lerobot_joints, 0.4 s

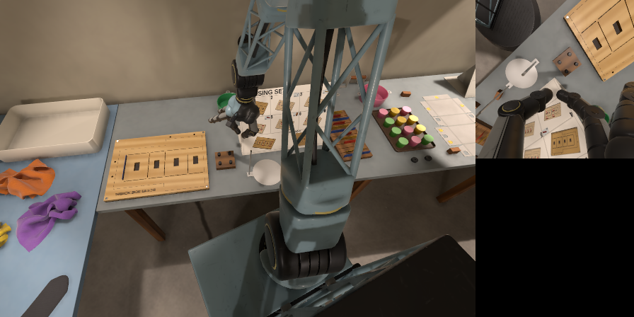R joints 17 18 6 132 1 26 -43, 530 -87 231, 7 3 -100, 86 51 7, 6, tips 0 -16 176, 30 123 158, 0 13 178, -30 122 159. Torso joints 584. Base. Head -25 56. Camera 4 173 923, 50 -23 -83, -42 -91 0
{"j1.pos": 17.2, "j2.pos": 18.0, "j3.pos": 6.0, "j4.pos": 132.3, "j5.pos": 0.8, "j6.pos": 26.3, "j7.pos": -43.1, "grip.pos": 4, "thumb_x.pos": 0.0, "thumb_y.pos": -15.6, "thumb_z.pos": 175.8, "index_x.pos": 30.3, "index_y.pos": 123.3, "index_z.pos": 158.3, "middle_x.pos": 0.0, "middle_y.pos": 13.3, "middle_z.pos": 177.9, "ring_x.pos": -30.3, "ring_y.pos": 122.2, "ring_z.pos": 159.3, "t1.pos": 584.0, "forward.pos": 0.0, "left.pos": 0.0, "turn_left.pos": 0.0, "pan.pos": -25.0, "tilt.pos": 56.3}

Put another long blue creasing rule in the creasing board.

{"j1.pos": 27.3, "j2.pos": 17.1, "j3.pos": 2.8, "j4.pos": 132.8, "j5.pos": 3.1, "j6.pos": 27.1, "j7.pos": -49.2, "grip.pos": 4, "thumb_x.pos": 0.0, "thumb_y.pos": -16.1, "thumb_z.pos": 175.9, "index_x.pos": 30.3, "index_y.pos": 125.2, "index_z.pos": 156.7, "middle_x.pos": 0.0, "middle_y.pos": 13.6, "middle_z.pos": 178.0, "ring_x.pos": -30.3, "ring_y.pos": 124.0, "ring_z.pos": 157.6, "t1.pos": 583.9, "forward.pos": 0.0, "left.pos": 0.0, "turn_left.pos": 0.0, "pan.pos": -25.0, "tilt.pos": 56.3}
